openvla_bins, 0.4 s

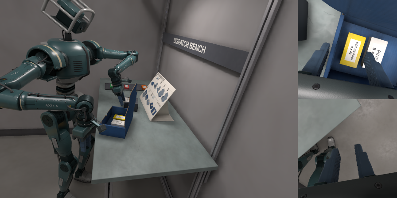R -276 208 706, -16 90 41, -20 38 -90, 26. L -182 17 1125, 21 89 40, -3 42 -91, 61. Base. Camera 648, 14 -90 -41

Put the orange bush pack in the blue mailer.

128 128 128 128 128 128 61 140 90 193 134 79 106 141 128 128 128
